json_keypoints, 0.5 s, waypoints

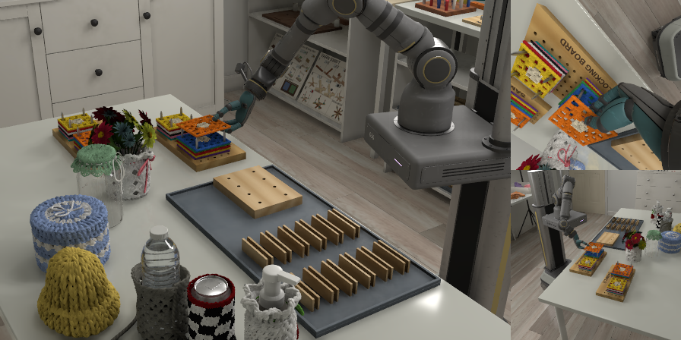R 542 -206 85, 95 30 -12, -14 2 -99, 2, tips 13 30 104, 18 44 106, 3 46 105. Base. Camera 910 1499 828, -24 -86 -45, -97 26 1
{"arm": {"points": [428.8, -242.1, 99.8, 543.8, -206.5, 96.0, 540.8, -205.9, 74.1], "thumb": [13.2, 30.2, 104.4], "index": [18.4, 44.4, 105.7], "middle": [3.2, 45.5, 104.5]}, "base": [0.0, 0.0, 0.000]}

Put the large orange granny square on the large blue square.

{"arm": {"points": [437.9, -239.6, 118.9, 548.9, -205.2, 87.1, 541.9, -206.0, 68.4], "thumb": [14.7, 38.3, 101.7], "index": [17.7, 39.5, 103.9], "middle": [3.4, 43.3, 103.3]}, "base": [0.1, -0.2, 0.000]}
